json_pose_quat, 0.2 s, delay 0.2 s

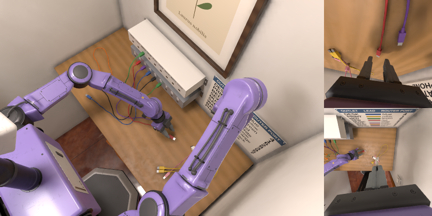R 595 -234 544, 4 1 -100, 19 -98 0, 4. L 563 -41 63, 14 -48 -86, 96 27 0, 33. Base. Camera 290 -302 1220, 26 31 -91, 78 -63 1
{"right": {"position": [0.595, -0.234, 0.544], "rotation": [0.002, -0.995, -0.096, -0.020], "gripper": 0.004}, "left": {"position": [0.563, -0.041, 0.063], "rotation": [0.207, 0.581, 0.771, -0.158], "gripper": 0.033}, "base": [0.000, 0.000, 0.000]}

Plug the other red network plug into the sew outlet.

{"right": {"gripper": 0.000}, "left": {"position": [0.564, -0.042, 0.061], "rotation": [0.217, 0.583, 0.771, -0.138]}}
